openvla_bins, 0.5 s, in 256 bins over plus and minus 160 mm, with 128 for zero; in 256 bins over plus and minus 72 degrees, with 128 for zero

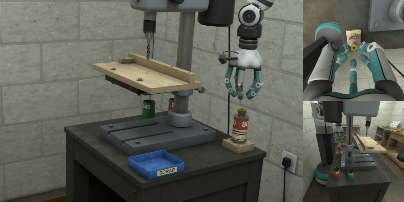R 297 -25 1537, -5 96 27, 40 -23 88, 34, tips 0 -25 147, 24 -8 147, 15 20 146, -15 20 146, -24 -8 146. Camera 575, 5 -96 -28

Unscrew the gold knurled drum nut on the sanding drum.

131 165 142 128 128 128 56 128 128 128 128 128 128 128 128 128 128 128 128 128 128 128
